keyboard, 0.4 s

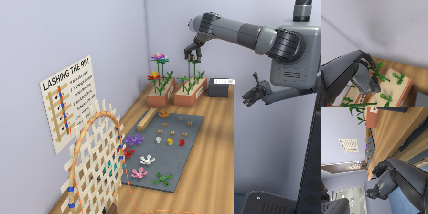R 440 550 1335, -9 -44 -89, -83 53 -18, 50, tips 17 13 124, 27 79 125, 6 80 125, -16 80 121. L 169 461 1633, 0 100 0, 66 0 -75, 15, tips 17 -25 108, 26 -68 109, 6 -44 72, -13 -40 65. Base. Camera 1491, -2 41 91, 100 5 0

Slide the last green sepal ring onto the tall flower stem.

L> a1 r16 thumb 0 1 0 ring 0 0 1
